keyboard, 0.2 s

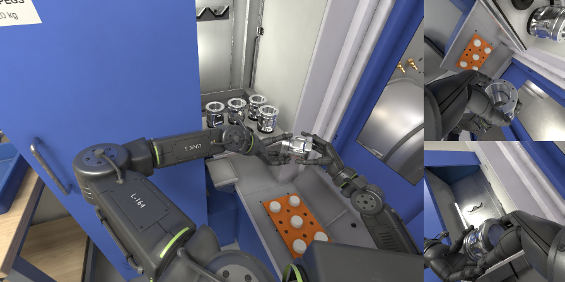R 258 423 461, -93 5 37, 31 -46 83, 72, tips 12 -2 105, 18 87 105, 3 77 105, -11 77 102, -23 79 90. L 217 419 473, 98 -13 14, -12 -99 -11, 68, tips 12 0 106, 18 -85 105, 3 -76 106, -10 -75 102, -23 -75 92. Base. Camera 1478, -1 64 76, 100 2 0

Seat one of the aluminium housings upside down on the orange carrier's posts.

R> x22 thumb 0 6 -2 index 0 -8 -1 middle 0 -7 -2 L> x15 thumb -1 11 3 index 0 -7 0 middle 0 -5 2
